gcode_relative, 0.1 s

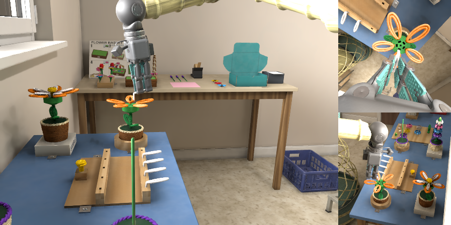R 703 -353 193, -14 -6 -99, 52 -85 -2, 11. Camera 516 585 377, 10 -96 -27, -99 -11 2

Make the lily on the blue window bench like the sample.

G91 G1 X0.2 Y-0.6 Z-2.4 A0.0 B-0.1 C0.1 S0.0
